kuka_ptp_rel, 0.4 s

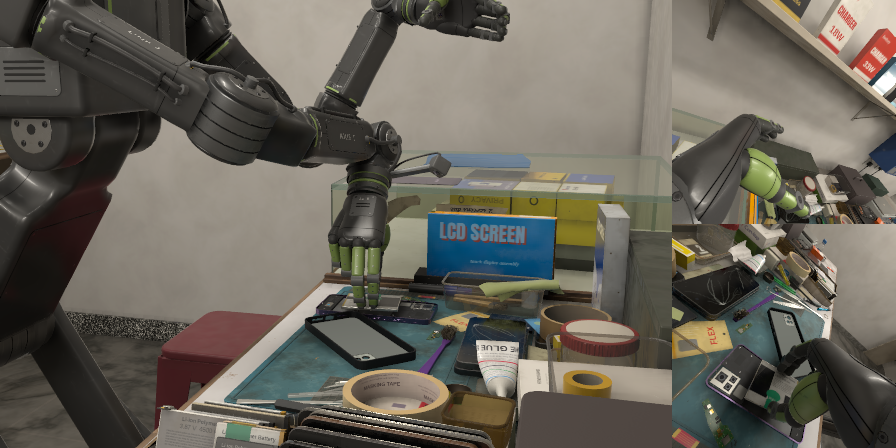R joints 59 -10 -89 60 45 -115 157, 431 26 34, 1 0 -100, 7 -100 1, 44, tips 14 16 124, 23 73 125, 7 77 126, -10 43 56, -22 42 51. L joints 35 19 23 111 65 -89 48, 519 243 417, 22 -92 -32, -97 -21 -8, 96, tips 15 12 123, 21 -106 124, 4 -106 125, -13 -107 122, -28 -104 102. Torso joints 449. Base. Camera 690 -953 349, -29 93 -21, 95 30 -1

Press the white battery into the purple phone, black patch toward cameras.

R: PTP_REL {A1 -0.36, A2 -5.52, A3 1.85, A4 -10.03, A5 -0.03, A6 0.73, A7 1.72}
R: GRIP(28.9)
